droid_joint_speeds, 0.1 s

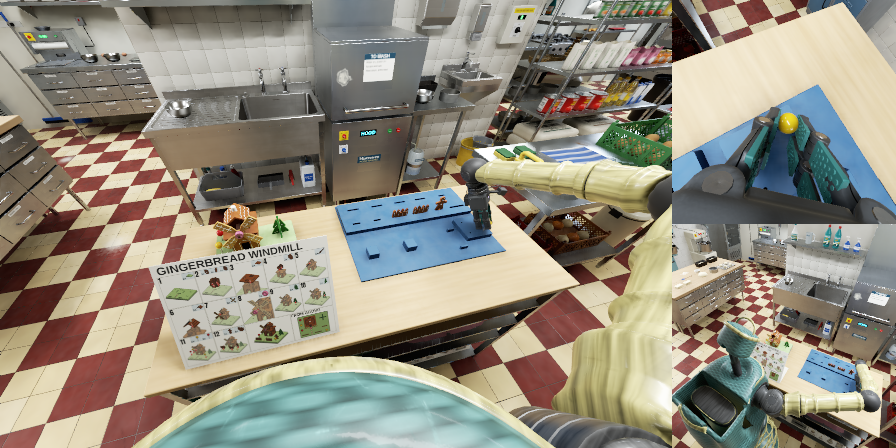R joints 105 60 49 80 86 87 -32, 712 -678 902, -30 -38 -88, -77 63 -1, 21. Torso joints 716. Base. Head -8 45. Camera 131 -12 1566, 70 -10 -71, -14 -99 0

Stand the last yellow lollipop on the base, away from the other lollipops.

[0.11, 0.03, 0.00, 0.05, 0.00, 0.10, -0.02, 0.90, 0.000, 0.000, 0.000, 0.00, 0.00, 0.00]
